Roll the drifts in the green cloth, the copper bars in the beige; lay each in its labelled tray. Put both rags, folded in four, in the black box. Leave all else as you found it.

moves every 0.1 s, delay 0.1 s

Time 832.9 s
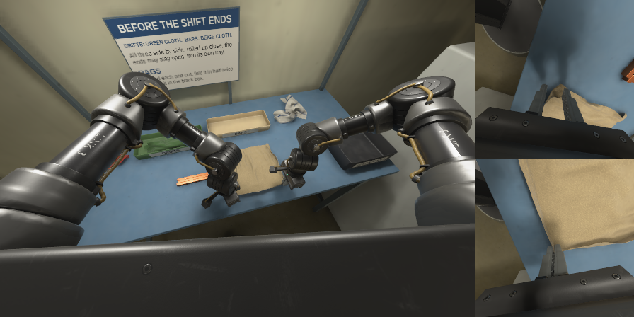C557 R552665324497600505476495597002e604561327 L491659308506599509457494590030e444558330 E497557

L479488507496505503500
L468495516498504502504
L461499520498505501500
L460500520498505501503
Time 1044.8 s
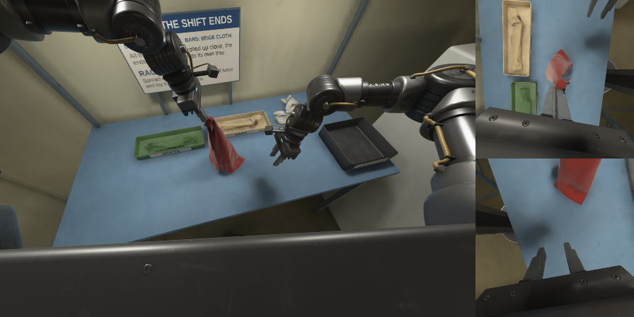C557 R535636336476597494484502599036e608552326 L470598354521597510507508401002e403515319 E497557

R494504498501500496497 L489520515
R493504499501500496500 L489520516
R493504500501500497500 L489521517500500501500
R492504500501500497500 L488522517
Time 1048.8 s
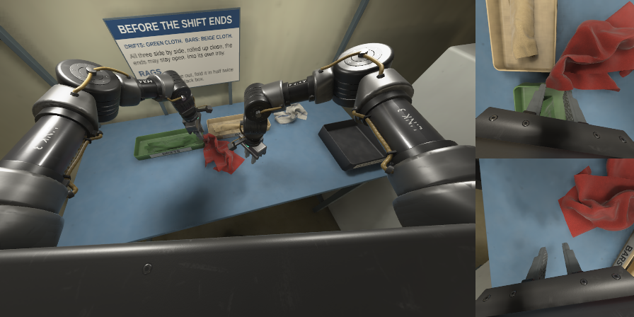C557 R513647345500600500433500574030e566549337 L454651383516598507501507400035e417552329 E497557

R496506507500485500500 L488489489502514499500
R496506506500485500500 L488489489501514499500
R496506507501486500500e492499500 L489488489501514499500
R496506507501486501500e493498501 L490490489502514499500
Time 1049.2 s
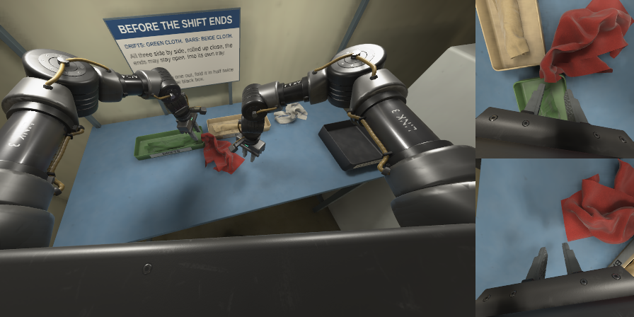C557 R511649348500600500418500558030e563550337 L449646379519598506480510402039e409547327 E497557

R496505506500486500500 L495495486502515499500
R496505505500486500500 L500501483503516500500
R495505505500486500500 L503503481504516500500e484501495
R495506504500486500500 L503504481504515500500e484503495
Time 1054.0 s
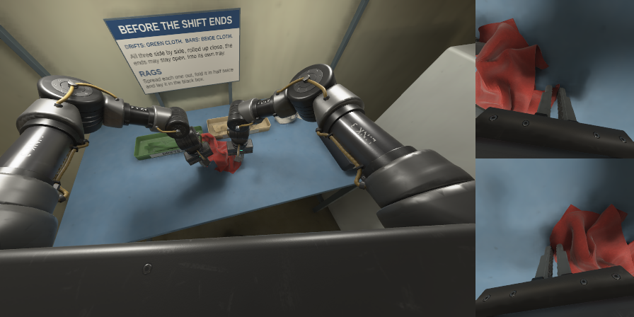C557 R502666356501600500401501486009e545559335 L462666350516598508411517457013e406559326 E497557

hold
hold
L499504500
hold
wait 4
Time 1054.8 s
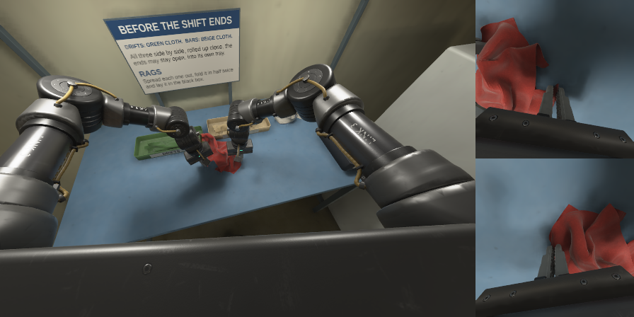C557 R502666356501600500401501486004e545559335 L462665350516598507411518457009e406559326 E497557

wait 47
R501504499 L499503500
R501498499499501502500 L498498499499499500500
R502492499499503503500 L497492498499497500500
R503487500499503503495 L496488497
R503485499499503504500 L496485497500497500495
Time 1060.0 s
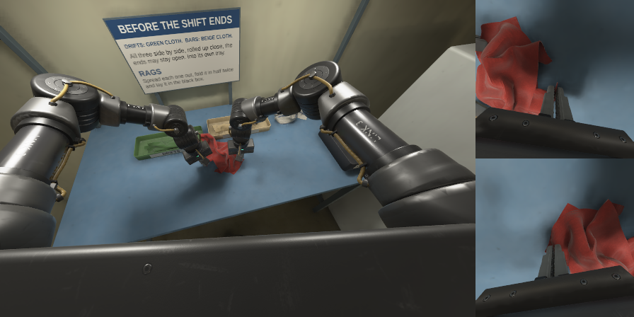C557 R503663355498600499401498489002e549556335 L461662349516598507413517455005e404557325 E497557

R503485498499503504500 L497485496500497500500
R502487498499503503500 L497487497499497500500
R501492500499502502500 L498492499499498500500
hold
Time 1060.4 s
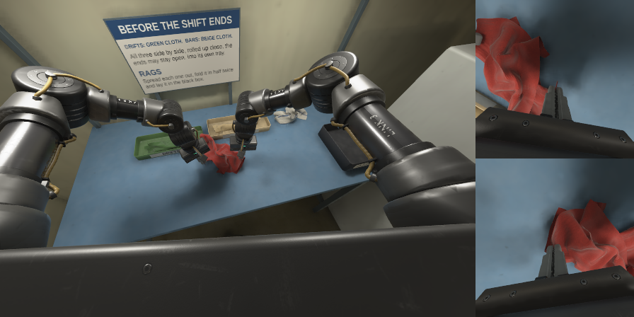C557 R503658355493600498400493493002e555553337 L459657348516598507415517451003e401554325 E497557

R500500500
hold
hold
R500501500
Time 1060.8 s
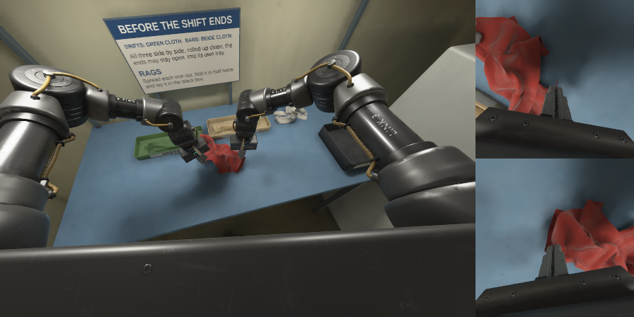C557 R504658355493600498400493493002e555553337 L460657348516599507415517451003e401553325 E497557

hold
hold
hold
R503491498500507501500 L501493496499494499500
R507483496499514501500 L502484493498488498500e495489499
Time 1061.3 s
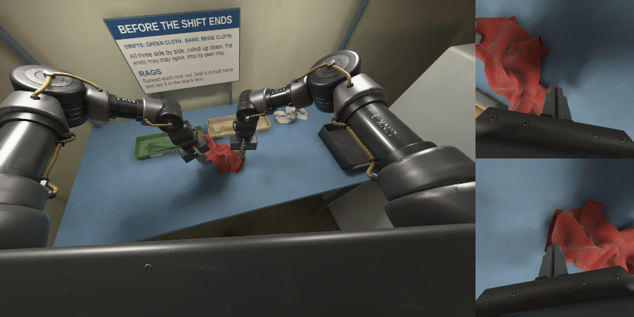C557 R504658355493600498400493494002e556552337 L460657348516599507415517450003e401553324 E497557

R509478495498517501500 L502480492498485497500
R509478495497517501500 L503480492497485497500
R508478496498518501500 L502481493497485497500
R508480496498517501500 L501481492497486497500
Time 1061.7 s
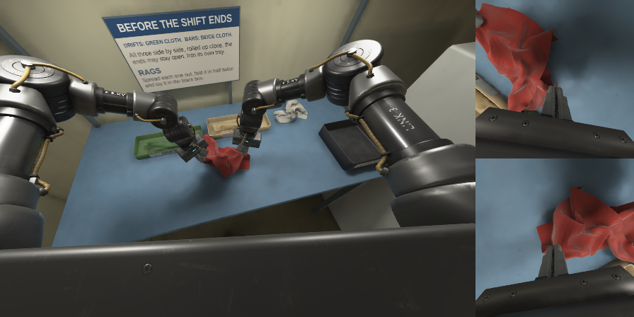C557 R507647353491600497402491519002e564546337 L460647345518598507428518433003e397547323 E497557

R508477495498517501500 L502477491497485497500
R510473494497517501500 L503474490496485498500
R511471493497516501500 L504472490496485498500
R512472493497516501500 L503471490496485498500
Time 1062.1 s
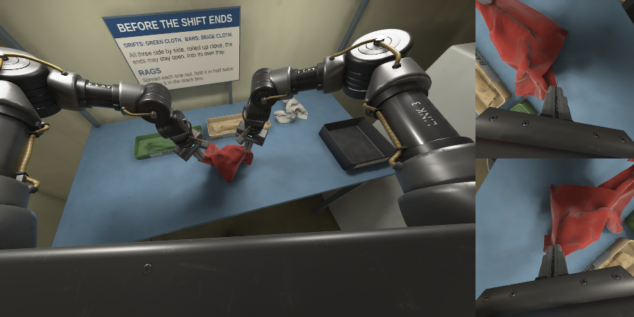C557 R511636351488599497410491543002e573541336 L462637341521598507446517418003e394541321 E497557

R511472493497516501500 L502472490496485498500e496480496
R510471494497516501500 L502472490496485498500
R510472494497516501500 L502471490496484498500
R510472493497516501500 L502472489496484498500
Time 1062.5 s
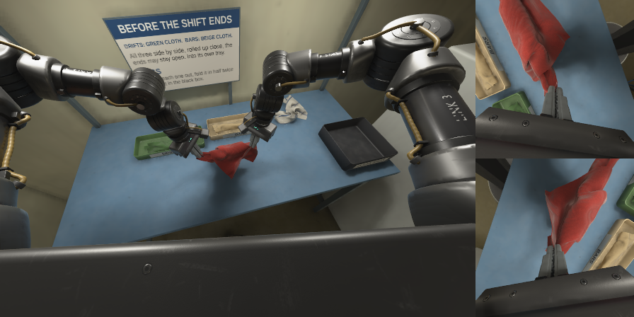C557 R515625348486599496423491564002e582535335 L462625336522597507466514407003e391534319 E497557

R510471493497515501500 L503472490496486498500
R509471493497515500500 L503471490496487499500
R508472492497515500500e512481493 L503471490496487499500
R508471493498514500500e511480492 L502471490497487499500
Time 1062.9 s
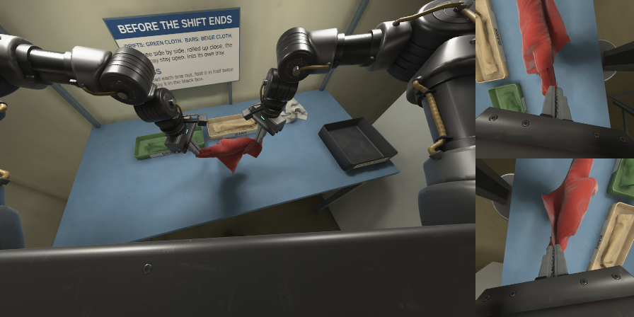C557 R519612345484599496440493580002e588528332 L464612332523597506487509401003e390526317 E497557

R508472493497514500500e510478491 L502472490497487499500
R508471493497515500500e509472489 L502471489496487499500
R508471493497514500500e509474489 L502472490496487500500
R509472492497514499500 L502472489496487500500
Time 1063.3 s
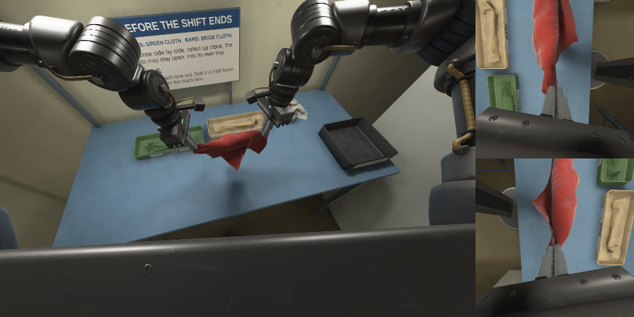C557 R523600343483598496458496591002e593518327 L465600328524597506506505400003e390517313 E497557

R508473490494511498500 L503473488494490499500
R507474488491507497500e500478490 L504474487491493498500e498483490
R506474487490506497500e497474489 L503474486489494498500
R505476487491505497500e497478490 L502476486489495498500
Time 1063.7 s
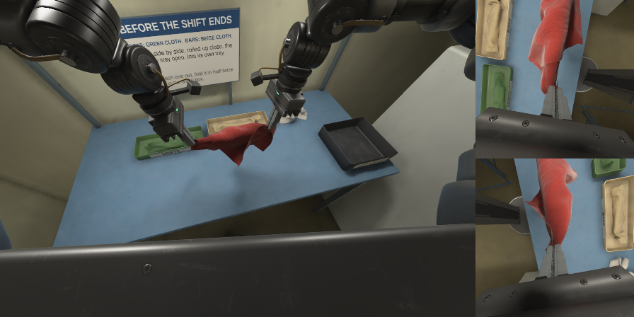C557 R526588338484598489472506596002e594509323 L466588323525597500520495402003e388510309 E497557

R504485492494503498500 L501485491493497499500
R502495497 L501495497
hold
hold
